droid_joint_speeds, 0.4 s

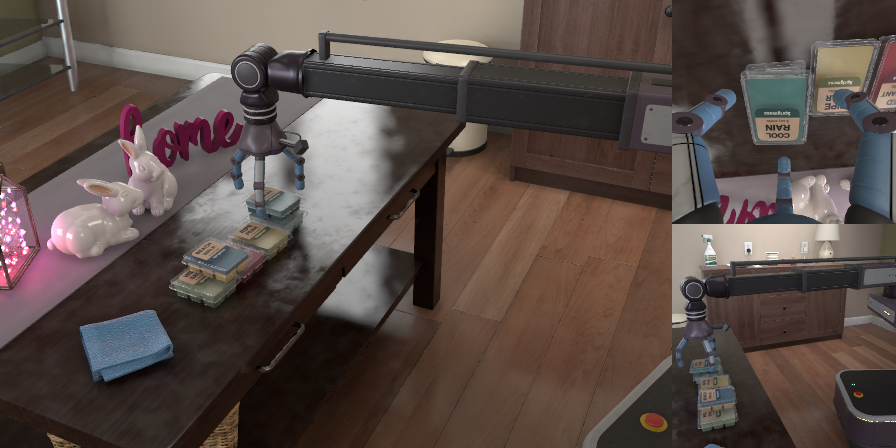R joints -25 228 247 0 -90 -47, 879 385 72, 0 0 -100, 32 95 0, 119, tips 0 -67 147, 59 34 147, -58 34 147. Torso joints 388. Camera -219 1232 822, 63 -58 -51, -69 -72 -3

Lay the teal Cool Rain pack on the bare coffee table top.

[0.00, 0.000, 0.000, 0.00, 0.00, 0.00, 0.16, 0.000, 0.000, 0.000, 0.000, 0.000, 0.000, 0.000, 0.000, 0.000, -0.039]
